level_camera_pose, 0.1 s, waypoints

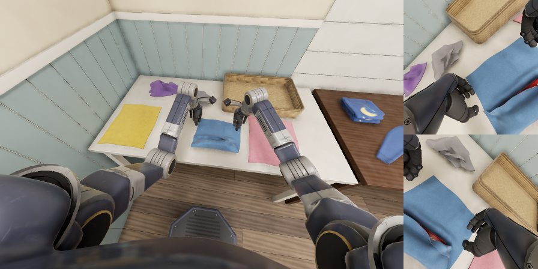R 189 577 458, -5 95 -32, 5 32 95, 26, tips 15 26 125, 21 67 125, 4 67 125, -13 67 122, -27 69 109. L -25 577 491, -4 94 -32, -22 -33 -92, 25, tips 15 -27 124, 21 -67 126, 4 -67 125, -13 -68 122, -28 -69 109. Base. Head 8 55. Camera 662, 0 82 57, 100 0 0
R547644365495595468505532595026t500500500i500500500m500500500r500500500l500500500 L494644373496594468478467408025t500500500i500500500m500500500r500500500l500500500 B500500500 E500500

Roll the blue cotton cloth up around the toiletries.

R547644365495595469505531595026 L494644373497595469478469408025i501501500 E500496
